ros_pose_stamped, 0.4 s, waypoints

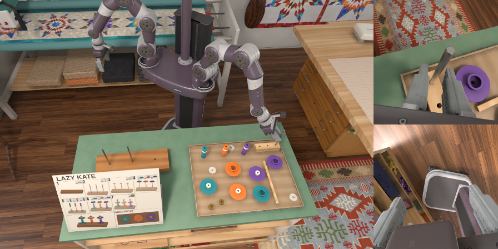R 204 -417 1031, 0 0 -100, -93 -38 0, 94. L 122 678 961, -9 70 -71, 99 13 1, 23. Base. Camera 993 588 2021, -53 -28 -80, -50 87 2
right_pose: {position: {x: 0.2038, y: -0.4171, z: 1.0311}, orientation: {x: 0.830, y: -0.558, z: 0.001, w: 0.002}}
right_gripper: {position: 0.0940}
left_pose: {position: {x: 0.1216, y: 0.6779, z: 0.9606}, orientation: {x: -0.607, y: -0.697, z: -0.253, w: 0.284}}
left_gripper: {position: 0.0229}
base: {forward: 0.0000, left: 0.0000, turn_left: 0.000}

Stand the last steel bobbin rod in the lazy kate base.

right_pose: {position: {x: 0.2038, y: -0.4172, z: 1.0311}, orientation: {x: 0.830, y: -0.558, z: 0.000, w: 0.002}}
left_pose: {position: {x: 0.1216, y: 0.6777, z: 0.9611}, orientation: {x: -0.607, y: -0.697, z: -0.253, w: 0.284}}
left_gripper: {position: 0.0000}
base: {forward: 0.0001, left: 0.0002, turn_left: 0.000}
